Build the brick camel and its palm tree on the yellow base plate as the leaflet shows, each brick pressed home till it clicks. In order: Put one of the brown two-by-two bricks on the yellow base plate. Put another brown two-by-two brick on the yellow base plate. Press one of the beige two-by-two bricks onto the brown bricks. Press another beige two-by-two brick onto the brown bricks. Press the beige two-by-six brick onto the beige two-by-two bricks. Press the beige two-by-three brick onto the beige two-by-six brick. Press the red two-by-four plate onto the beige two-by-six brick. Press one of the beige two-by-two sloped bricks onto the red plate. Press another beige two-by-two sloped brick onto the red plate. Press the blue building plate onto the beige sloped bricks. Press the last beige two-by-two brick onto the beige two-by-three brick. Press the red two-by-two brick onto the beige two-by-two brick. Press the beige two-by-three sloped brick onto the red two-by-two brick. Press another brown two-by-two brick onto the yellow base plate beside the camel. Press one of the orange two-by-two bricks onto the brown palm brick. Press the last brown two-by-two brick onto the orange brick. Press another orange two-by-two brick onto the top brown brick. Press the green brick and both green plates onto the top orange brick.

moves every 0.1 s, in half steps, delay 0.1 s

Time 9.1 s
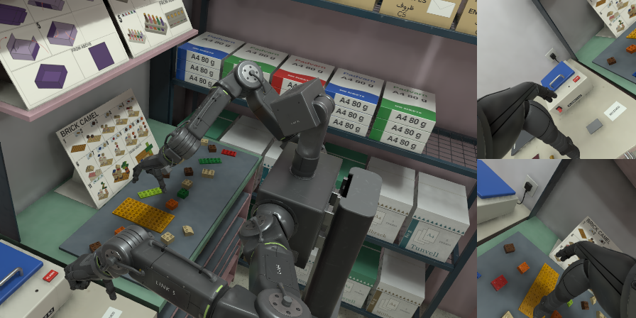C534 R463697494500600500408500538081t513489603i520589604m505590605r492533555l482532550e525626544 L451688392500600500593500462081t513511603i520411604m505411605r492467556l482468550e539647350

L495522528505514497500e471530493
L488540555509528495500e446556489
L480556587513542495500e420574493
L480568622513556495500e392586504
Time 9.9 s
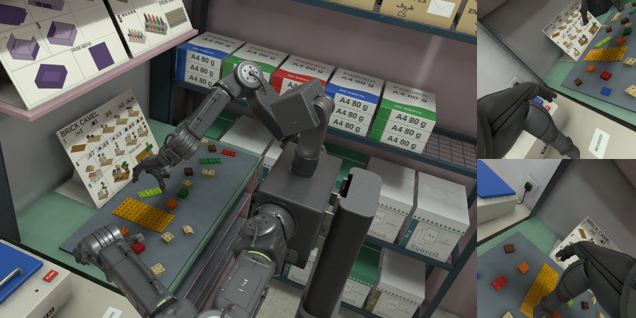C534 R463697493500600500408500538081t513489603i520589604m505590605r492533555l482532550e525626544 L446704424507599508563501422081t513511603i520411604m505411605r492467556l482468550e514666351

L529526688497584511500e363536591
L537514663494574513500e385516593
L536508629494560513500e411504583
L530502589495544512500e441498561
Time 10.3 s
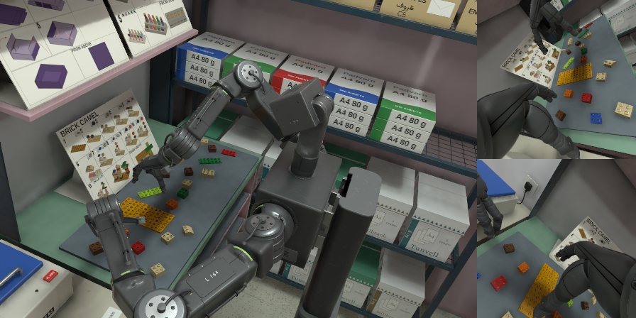C534 R463697494500600500408500538081t513489603i520589604m505590605r492533555l482532550e525625544 L449709454504600502520501402081t513511603i520411604m505411605r492467556l482468550e491674366

L520500551498526508500e466494538
Le485496518
hold
hold
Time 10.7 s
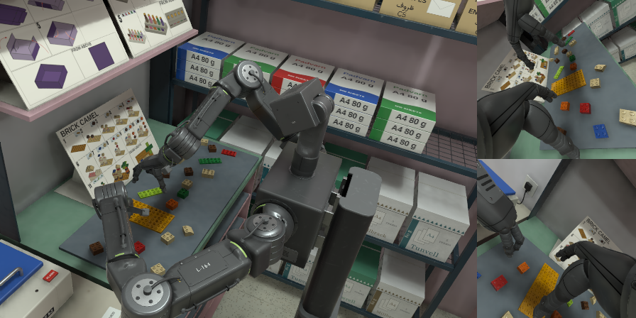C534 R463697494500600500408500538081t513489603i520589604m505590605r492533555l482532550e525625544 L452710463500600500504500400081t513511603i520411604m505411605r492467556l482468550e483673373

hold
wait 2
L504498500
L505498502
hold
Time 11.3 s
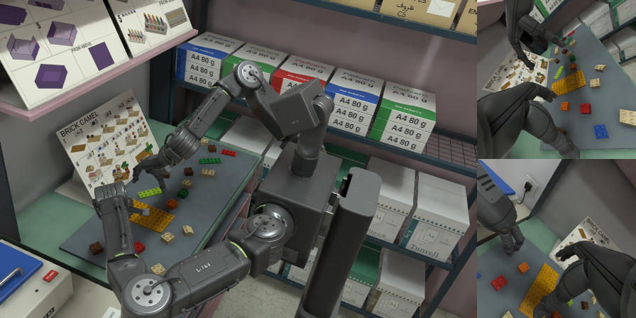C534 R463697494500600500408500538081t513489603i520589604m505590605r492533555l482532550e525626544 L452710463500600500504500400081t513511603i520411604m505411605r492467556l482468550e483673373

hold
hold
R508502514500498500500t500503501i500495501m500497500 L512506500500508500500t500497501i500505501m500503500
R513508532500496500500t500508501i500489501m500492500 L521516497500518500500t500492501i500511501m500508500
R521514557500492500500t500512501i500486501m500488500 L532528496500530500500t500488501i500514501m500512500
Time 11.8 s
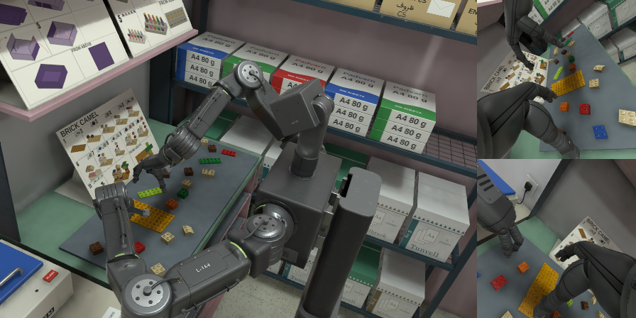C534 R463697495500600500407500538081t513491604i520585605m505588605r492533555l482532550e525626545 L453710463500600500502500400081t513509604i520415605m505412605r492467556l482468550e483674373

R529520580500490500500t500512500i500489500m500488500 L540536493500538500500t500488500i500511500m500512500
R535526602500488500500t500511500i500490500m500488500e549510590 L544542493500542500500t500489500i500510500m500512500
R541530617500486500500t500506500i500496500m500490500e561516599 L545544495500542500500t500494500i500504500m500507500
R543532625500484500500t500507500i500496500m500495500e573524604 L544544493500544500500t500493500i500504500m500505500
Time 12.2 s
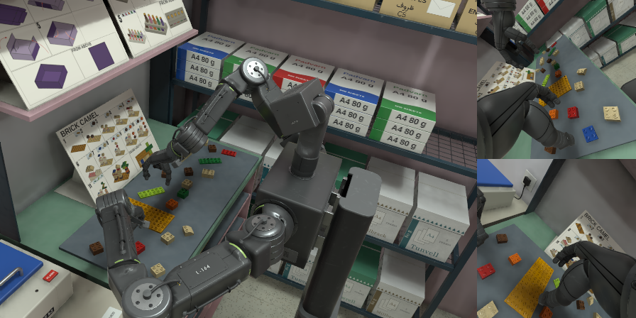C534 R467701508500600500405500532053t513506605i520570606m505572605r492533555l482532550e530627556 L459717462500600500481500402053t513494605i520430606m505428605r492467556l482468550e484676373

R544532627500482500500t500505500e580532604 L546546492500544500500t500495500m500502500
R546534626500482500500t501519498i499491499m500493499r500501499l500500498e589552608 L546546492498544501500t501481498i499509499m500508499r500500498l500500498
R546534626500484500500t500502500i500499500m500498500r500501500l500501500e595570607 L546548492498544501500t500498500i500501500m500502500r500500499l500499500
R545536628499484498500t500497500r500500501e603594605 L545548495500544500500t500503500
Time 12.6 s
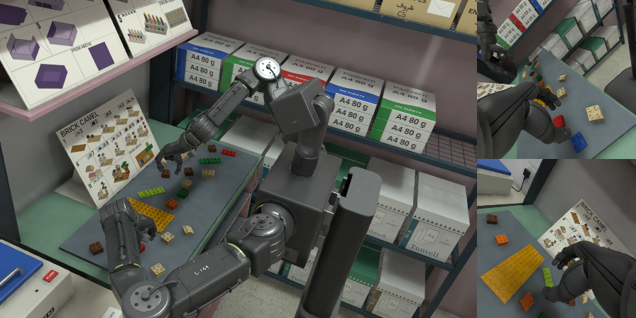C534 R475707532499600500402499521033t513519604i519564605m505565605r492534555l482533549e548635579 L467726460499600500453500412033t513481604i519436605m505434605r492467555l482467549e484679373

R545536628501484497500m500503500l500500501e611604594 L544550493499544498500l500500501
R545536628502484499500e613598574 L544554493499542498500
R545536628503484501500e614590555 L542556492500540500500
R545534628503484501500e609576537 L533550493500530500500
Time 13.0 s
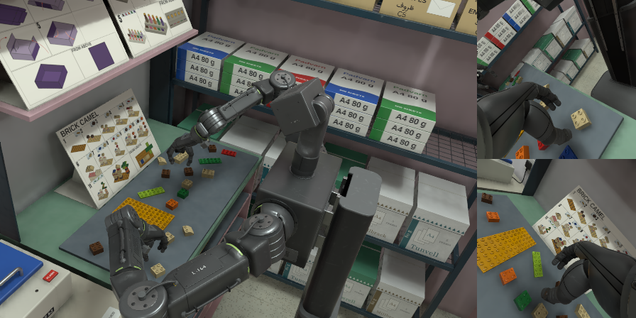C534 R481713552500600499401500512043t513512604i520567606m505568605r492534556l482533550e562648591 L474734460500600500435500424043t513488604i520433606m505433605r492467555l482467550e483682375

R544534627500484500500 L520540495500518500500
R543536625500484500500 L510526497
R542536626500484500500
R543536628502482499500 L502504499
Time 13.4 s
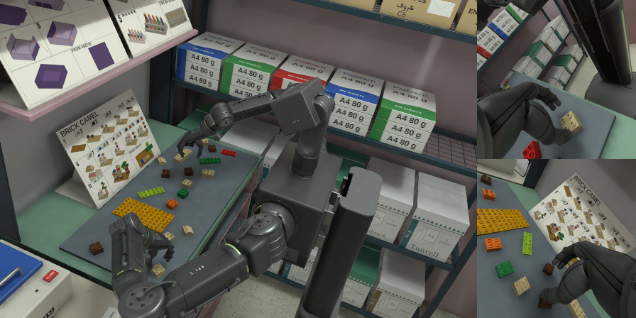C534 R488719573500600499400500503044t513511604i520567606m505568605r492534556l482533550e580660596 L477740459500600500427500432043t513488604i520433606m505433605r492467555l482467550e482685376

R544536627502482499500
R544536627503482501500
R543536625501484502500
R542536626501484502500
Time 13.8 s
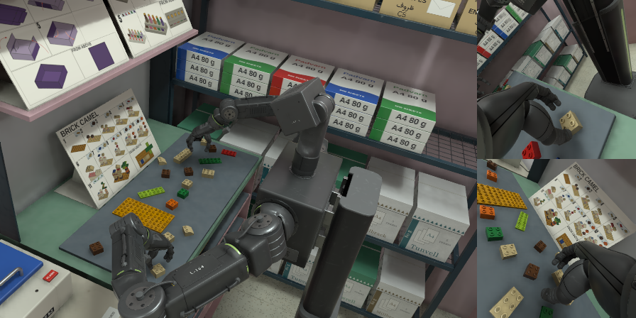C534 R495725595500600499400500492044t513511604i520567606m505568605r492534556l482533550e591666597 L477740459500600500427500432043t513489604i520433606m505433605r492467555l482467550e482685376

R542536626503484501500
R543538625503484501500
R541538621503484501500
R538538612503484501500
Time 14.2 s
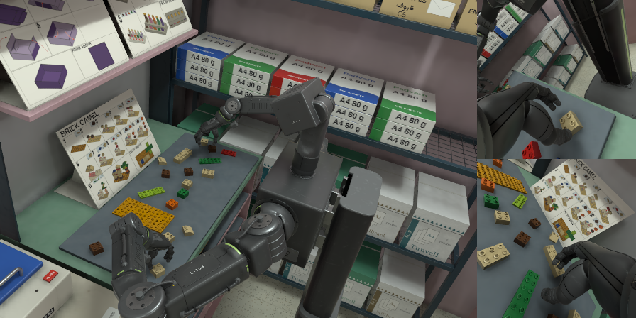C534 R502732617500600499401500483044t513511604i520567606m505568605r492534556l482533550e592669597 L477740459500600500427500432043t513489604i520433606m505433605r492467555l482467550e482685376

R533536599503486501500
R526534570502490499500
R516530544502494499500
hold
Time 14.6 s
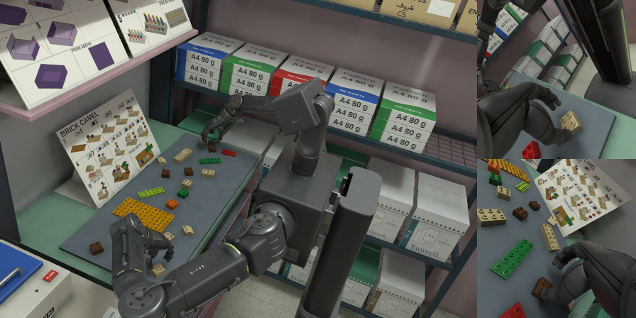C534 R507739633500600499403500476044t513511604i520567606m505568605r492534556l482533550e585672597 L477740459500600500427500432043t513489604i520433606m505433605r492467555l482467550e482685376

R504508507
hold
hold
hold
hold
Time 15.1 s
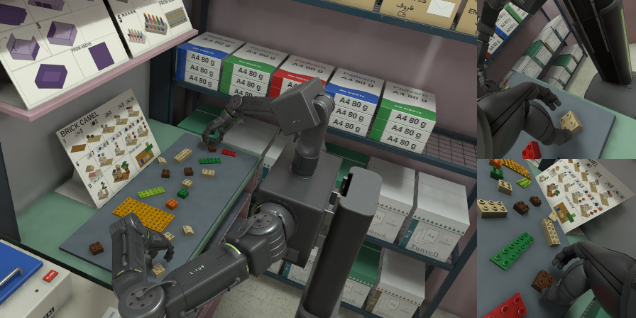C534 R508741635500600500403500475044t513511604i520567606m505568605r492534556l482533550e583673597 L477740459500600500427500432043t513489604i520433606m505433605r492467555l482467550e482685376

hold
R502496495 L500500496
hold
hold
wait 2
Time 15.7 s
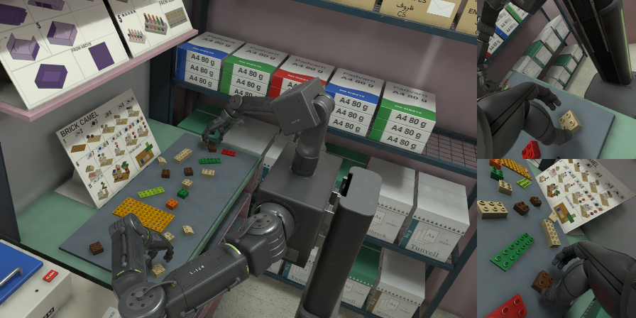C534 R508740634500600500403500475044t513511604i520567606m505568605r492534556l482533550e583673597 L477741459500600500427500432043t513489604i520433606m505433605r492467555l482467550e482685376

R502516499501498502500
R501532502t500504500i500497500m500498500
R502538503t500506500i500495500m500492500
R503532501i500495500m500489500
R502520499t500504500i500494500m500495500
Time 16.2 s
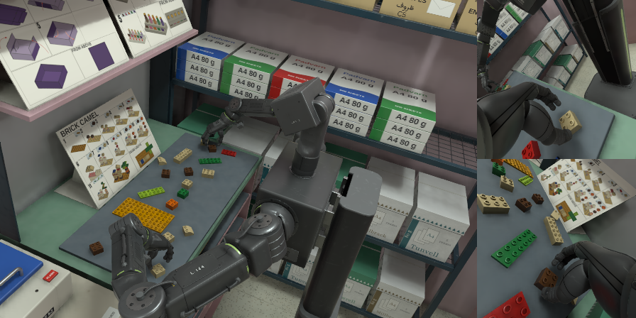C534 R508745635500600500403500474038t513514604i520565606m505565605r492534556l482533550e581675597 L477741459500600500427500432043t513489604i520433606m505433605r492467555l482467550e482685376

R501512497t500504500i500494500m500496500
Rt499500500i500499500m500499500
R501502497t501516496i499493498m500492497r500500498l500500499
Rt503532488i498485495m499485494l501500498
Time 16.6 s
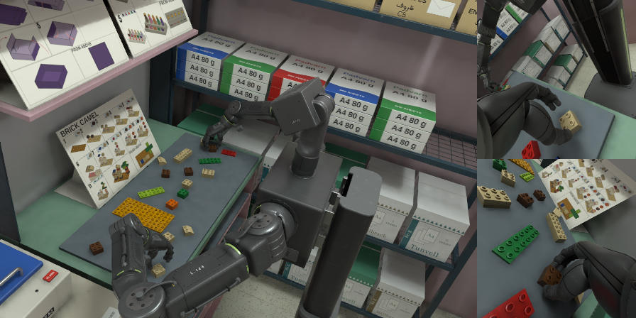C534 R508747635500600500403500474030t513517605i520559606m505559605r492534556l482533550e580676597 L477741459500600500427500432043t513489604i520433606m505433605r492467555l482467550e482685376

Rt505540481i498480493m499480491r500500497
R500488496m499481492l501500498
R498474488500502500500t504538483i498480493m500480492r500500498l501500498
R486464464500506500500t504534485i498482494m500482493r500500498l500500498
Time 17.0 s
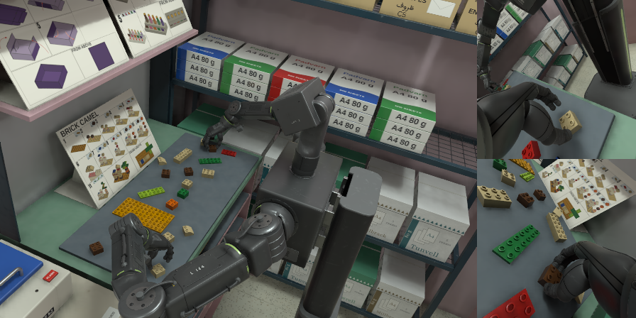C534 R508747635500600500403500474025t513520604i520558605m504558604r492534553l483533548e580676597 L477741459500600500427500432043t513489604i520433606m505433605r492467555l482467550e482685376

R472462435500510500500t503528490i499485496m500485495r500500498l500500498
R459466408500514500500t501520494i499490497m499490496r500500498l500500498
R449472391500516500500t501515496i499493498m500492497r500500498
R445478379500518500500t500510498i499495499m500494498r500500498l500501498
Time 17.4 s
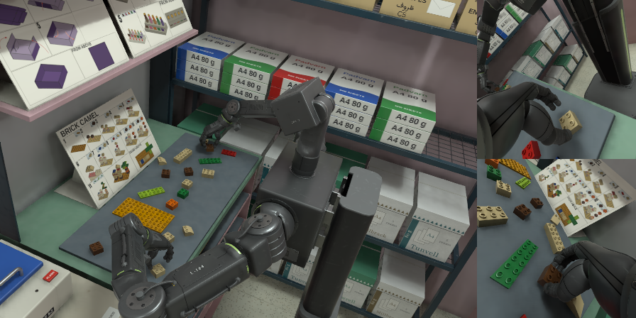C534 R504742626500600500402500479026t513519604i520558605m505558605r492533551l482533546e586673597 L477741459500600500427500432043t513489604i520433606m505433605r492467555l482467550e482685376

R442482374499520503500t500508499i500496500m500495499r500501498e494478501 Le498498501
R444484373499520503500i500496499e483486503
R444486373498520501500t501514497i500494499m500493498l500501499e469488502
R444488373498520501500t501518495i499493498m500492497r500501499e454486501
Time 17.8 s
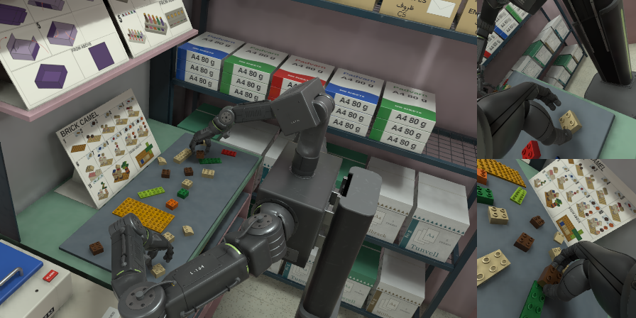C534 R494739606500600501400500490028t513518605i520558605m505558605r492534548l482534544e586670597 L477741459500600500427500432043t513489604i520433606m505433605r492467555l482467550e482685376

R444490373498522501500
R441492372498522501500t501519495i499491498m500490497
R441494372499520503500t501520494i499490497m499489496r499501499
R442496374499520503500t501521494i499489497m499488496
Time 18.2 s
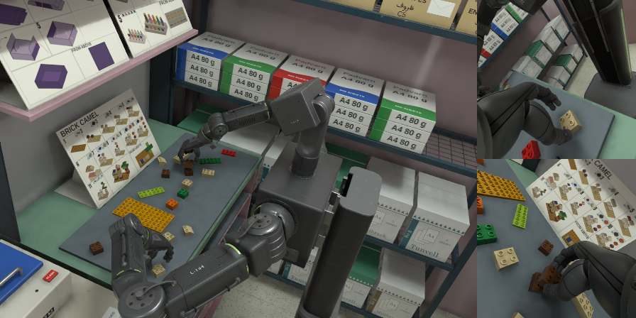C534 R485738585501600500400501502027t513519604i520558605m506558605r492535548l482535543e577668597 L477741459500600500427500432043t513489604i520433606m505433605r492467555l482467550e482685376

R444496373499520503500e397498480
R444496373498522501500
R444498373498522501500
R442498374498522501500t501519495i499491498m500490496
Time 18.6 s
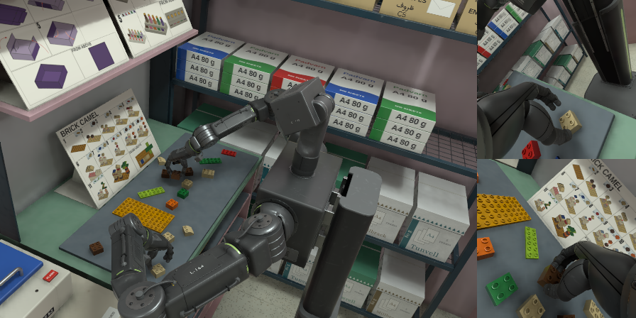C534 R475737563500600500401500514026t513519605i520558605m505557605r491536547l482535543e561668594 L477741459500600500427500432043t513489604i520433606m505433605r492467555l482467550e482684376

R443500376501520502500t501518495e380508442
R445502375501520502500i499492498e381508432
R446504377501520502500t501517496m500491497e384502421
R451508385500518500500e392504414
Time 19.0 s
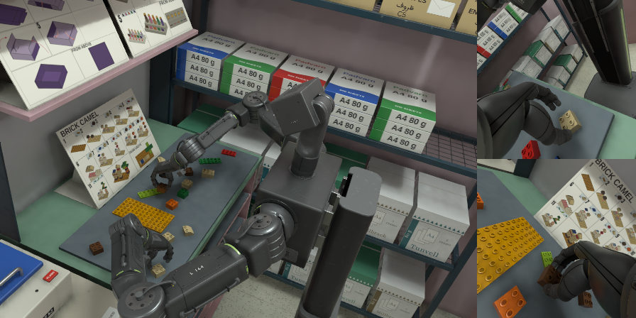C534 R465738542500600500404500526027t513518605i520558605m505557605r491536547l482535543e540669585 L477741459500600500427500432043t513489604i520433606m505433605r492467555l482467550e482685376

R457512400500516500500e411508420 Le499500503
R470520432t501516496i500493498
R484528461499506503500
R496520484
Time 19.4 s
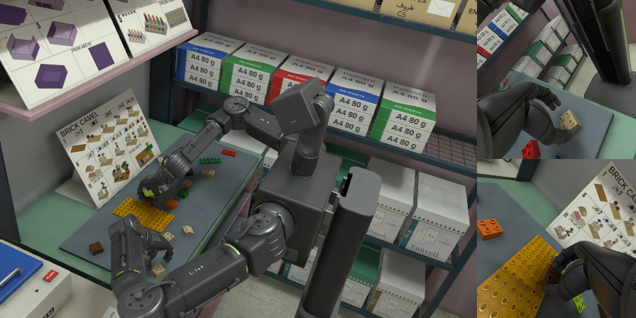C534 R457740524501600501407501536027t513518605i520557605m506557605r491536547l482535543e524671571 L476741458500600500427500432043t513489604i520433606m505433605r492467555l482467550e482685376

hold
Rt501518496
hold
hold
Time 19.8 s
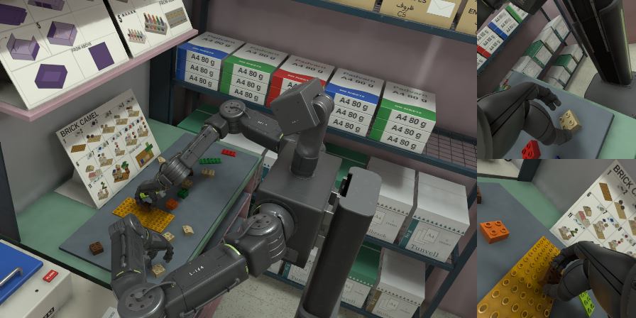C534 R456743522500600500407500537027t513518605i520557605m506557605r491536547l482535543e523672570 L477741458500600500427500432043t513489604i520433606m505433605r492467555l482467550e482685376

hold
hold
R503500505
Rt502517496i499493499
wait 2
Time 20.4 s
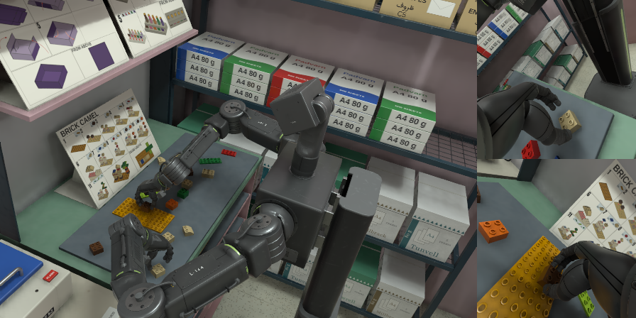C534 R456743523500600500407500537027t513518605i520558605m506557605r491536547l482535543e523672570 L477741458500600500427500432043t513489604i520433606m505433605r492467555l482467550e482685376

R503498501t501515496i499494498m499492497
Rt501514497i499494499
Rt501513497i499495499m499493498
R503500501t501515496i499494498m500492497
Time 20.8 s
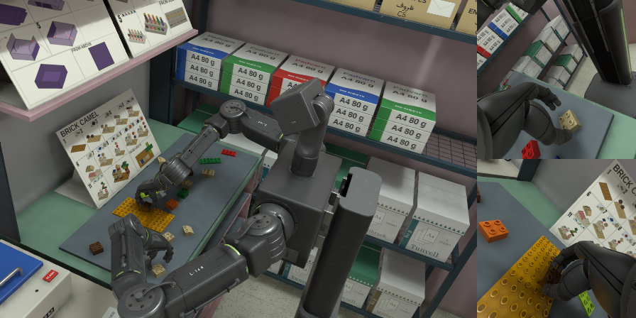C534 R456743523500600500407500537027t514518605i520558606m505557605r491536547l482535543e523672570 L477741458500600500427500432043t513489604i520433606m505433605r492467555l482467550e482685376

R502504503i499493498
R500508504500498500500
R500508504t501520494i499491498m499490496
R501508502t501524493i499489498m499488496
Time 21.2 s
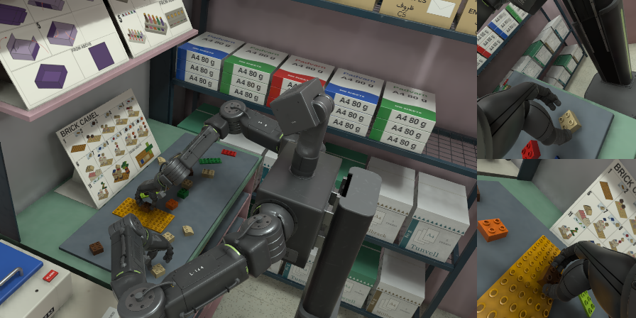C534 R456744524500600500407500536027t514518604i520558605m505557605r491536547l482535543e523673571 L477741458500600500427500432043t513489604i520433606m505433605r492467555l482467550e482685376

R503508501i499489497m499488495
R503510501t501524493
R503514501t501522494i499490498m500489496
R503516501t501520495i499492498m500490497
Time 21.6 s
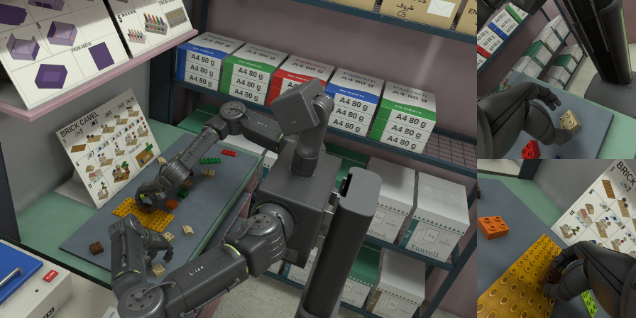C534 R456745524500600500407500536026t513518604i520557605m505557605r491536547l482535543e523674570 L477741458500600500427500432043t513489604i520433606m505433605r492467555l482467550e482685376

R503518501t501518495i499493498m500491497
R504520502t501516496i499494498m500492497
Rt501515497
Rt501519495i499493498m500491497
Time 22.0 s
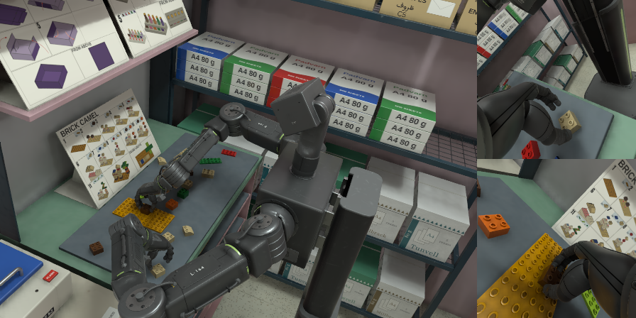C534 R456746523499600500407499536027t513518604i520557605m505557605r491536547l482535543e523675570 L477741458500600500427500432043t513489604i520433606m505433605r492467555l482467550e482685376

Rt502527491i499488497m499487495
Rt503531489i499487497m499485495
Rt503533488i499486496m499485494
Rt502525492i499489497m500488496
R503508501t500509498i499496499m500496499
R503504501t500499500i500501500m500501500
R503502501t500499500i500501500
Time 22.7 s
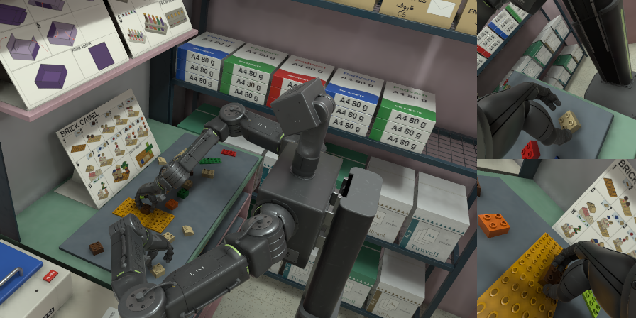C534 R456747523499600500407499536027t513518604i520558605m505557604r491536547l482535543e523675570 L477741458500600500427500432043t513489604i520433606m505433605r492467555l482467550e482685376

R503496501t500498500i500502500m500502500
R504492500t500498500i500503500m500502500
R504488500t500495500i500507500m500506500r500499501l500500501
R503476501t500495500i500507500m500507500r500498503l500499503e501484502
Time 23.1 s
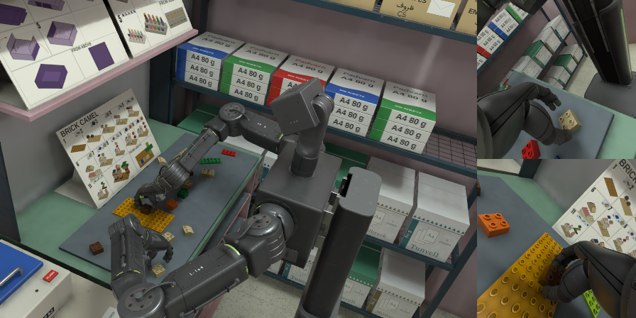C534 R456747523500600500407500536033t513515604i520561605m505560605r491536547l482535543e523675570 L476741458500600500427500432043t513489604i520433606m505433605r492467555l482467550e482685376

R504464507t500497500m500506500r500499505e503472505
R508460534500494500500i500503500l501499504
R514464570500486500500r500500502l501499503
R520468604500478500500r500500502l501499503
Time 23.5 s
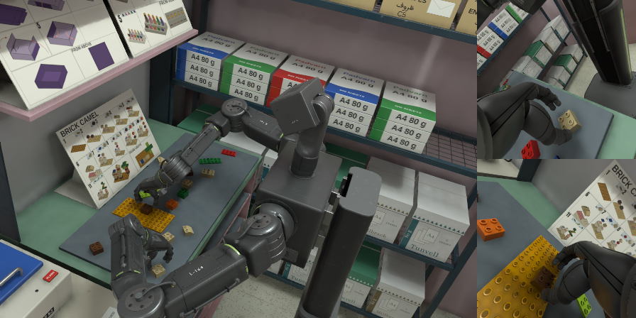C534 R457740528500600500406500533044t513511604i520567605m505567605r491534552l482533548e527670574 L476741458500600500427500432043t513489604i520433606m505433605r492467555l482467550e482685376

R524476627500474500500e586476571
R527482637500472500500m500501501r500500502
R527486641500472500500r500500502
R527492641500472500500
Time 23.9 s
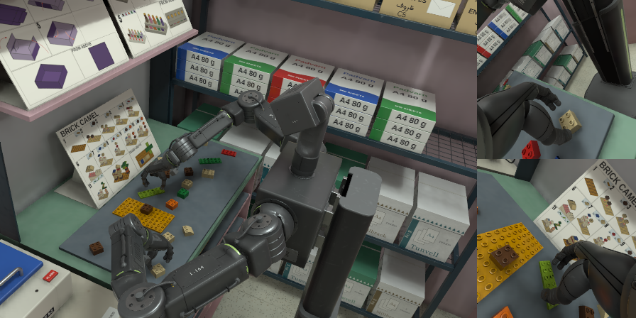C534 R460737550500600500402500517044t513511604i520568605m505568605r491534554l482532549e542667586 L477741459500600500427500432043t513489604i520433606m505433605r492467555l482467550e482685376

R526496639500472500500e576490537
R525502629500474500500
R521506614500476500500
R515516583500482500500
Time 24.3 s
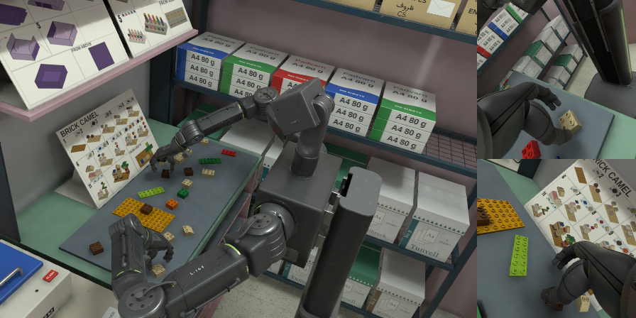C534 R464737570500600500400500503044t513511604i520568605m505568606r491534555l482532550e552666591 L477741459500600500427500432043t513489604i520433606m505433605r492467555l482467550e482685376

R510522554
R505518525
hold
R503502501501498502500
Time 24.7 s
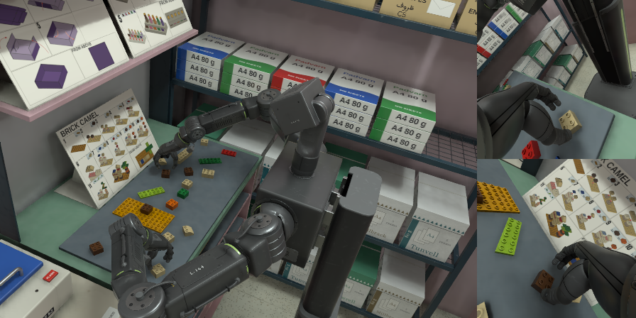C534 R465740579500600500400500497044t513511604i520568605m505568606r491534555l482532550e556667593 L477741459500600500427500432043t513489604i520433606m505433605r492467555l482467550e482685376

hold
hold
R502498499500500500500
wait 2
R502514499500502500500
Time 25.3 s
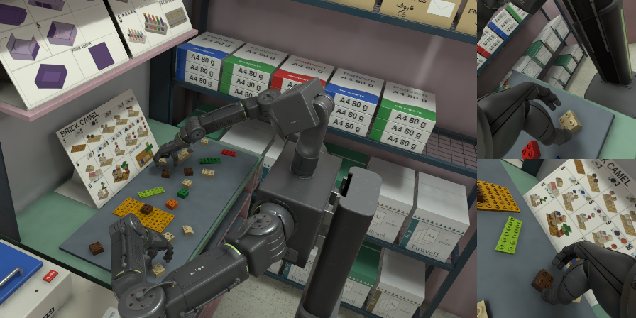C534 R465741580500600500400500496044t513511604i520568605m505568606r491534555l482532550e556668593 L477741459500600500427500432043t513489604i520433606m505433605r492467555l482467550e482685376

R502528499500504500500t500503500i500497500m500497500
R502536499t500509500i500492500m500491500
R503532501t500505500i500498500m500498499
R502522499t501519496i499492498m500491497r500500499l500501499
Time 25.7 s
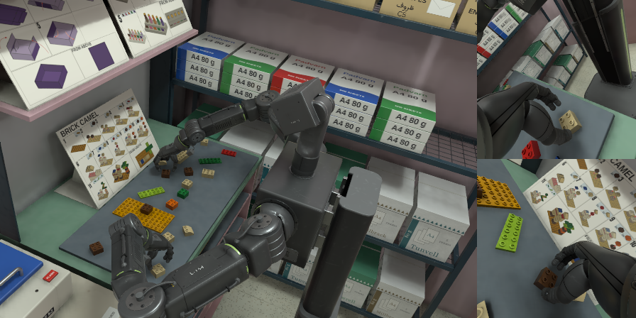C534 R465744580500600500400500498038t513514604i520564605m505564606r491534555l482532550e555669593 L477741459500600500427500432043t513489604i520433606m505433605r492467555l482467550e482685376

R503512498t500502500i500496500m500496500r500500501l500500501
R503506498t500497501i500499501m500501501r500500501l500500501
Rt501514496i499494499m500494498r500500499l500500499
R502504499t503532487i498486496m500486494r500500497
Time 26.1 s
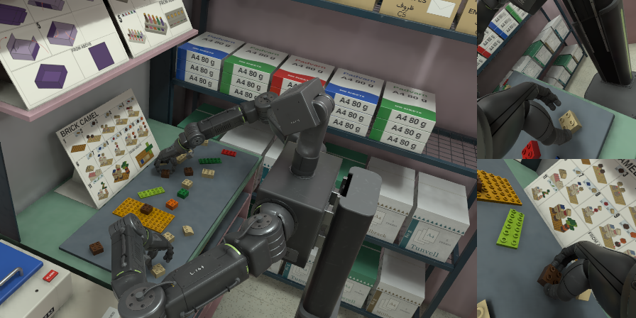C534 R465747580500600500400500498030t513519604i520561605m505561605r491534556l482533550e555671592 L477741459500600500427500432043t513489604i520433606m505433605r492467555l482467550e482685376

R502500499t505541479i498480493m499480491l501500498
R501486497t505538480i498480493m499481492r500500498l501501498e496490498
R502474492500502500500t505539480i498478493m499479492r500500498e500484500
R505460468500506500500t505537481m500480492r500500498l500500498e500480500
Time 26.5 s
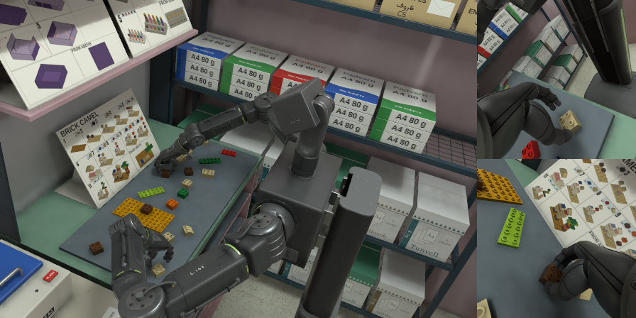C534 R465747580500600500400500498025t513522604i519560605m504560604r491534553l482533548e555671592 L477741459500600500427500432043t513489604i520433606m505433605r492467555l482467550e482685376

R508458438500512500500t504533484i499481494m500482493r500500498l500500498e496478498
R511462406500516500500t503530488i499485496m500485495r500500498
R513470385500522500500t502525491i499487497m500488496r500500498l500500498
R512478371500524500500t502522493i499489498m500489497r500501498l500501498
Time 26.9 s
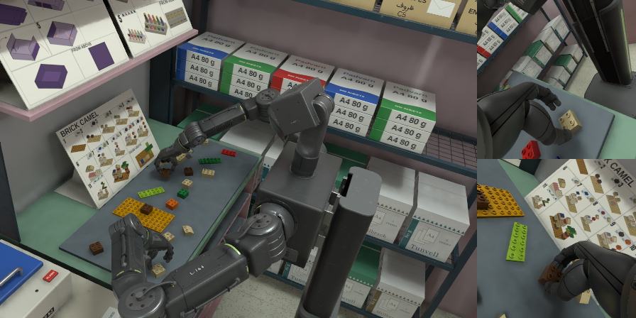C534 R466741571500600500400500504026t513522604i520560605m505560605r492534550l482533545e555667592 L477741459500600500427500432043t513489604i520433606m505433605r492467555l482467550e482685376

R513484366500524500500t501519494i499490498m500490497r500501498
R512490364500524500500t501517495m500491497
R512494364498526501500t501516496i499492498m500492498r500501499l500501499e422506459
R515500365498526501500e413510448
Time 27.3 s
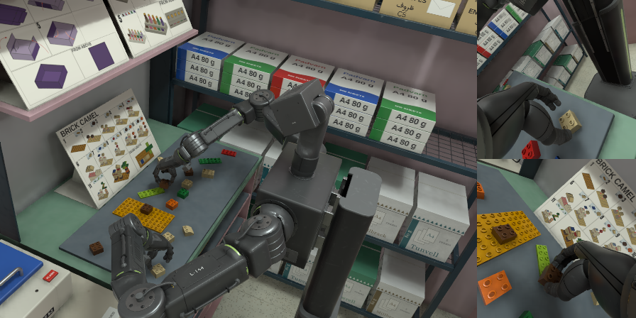C534 R468738546501600500402500520027t513521604i520560605m505560605r492535548l482534543e544668587 L477741459500600500427500432043t513489604i520433606m505433605r492467555l482467550e482685376

R514504368500524500500t501519495i499490498m499491497r500501499e407506438
R515510376500522500500t502521493i499490497m499490496e405498425
R510514393500520500500t502523492i499488497m500488496e414488425
R510524428e436482435
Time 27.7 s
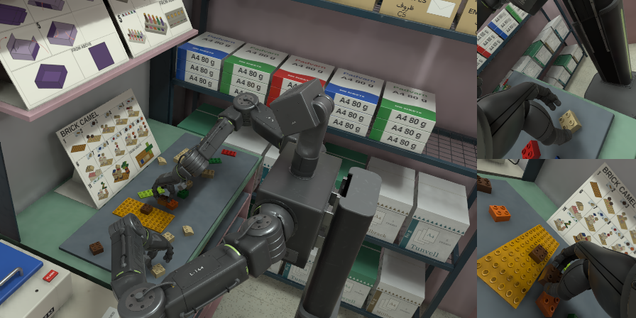C534 R470739527500600500405500532027t512521604i519560605m505560605r492536547l482535543e532669579 L477741458500600500427500432043t513489604i520433606m505433605r492467555l482467550e482685376

R506530462t502526491i499486497m500487496e460492458
R504522486
hold
Rt502523492i499488497m499488496
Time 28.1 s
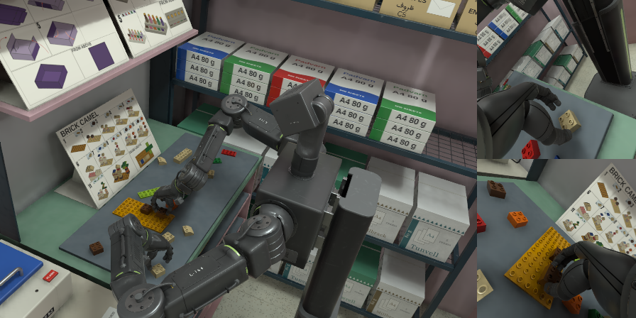C534 R471743517500600500407500537026t512521604i520559605m506560605r492536547l482535543e524667571 L476740458500600500427500432043t513489604i520433606m505433605r492467555l482467550e482685376

Rt502520494i499491497m499490497
R503500501t502517495i499492498m499491497
Rt502515496i499493498m499492498
R503500501500502500500
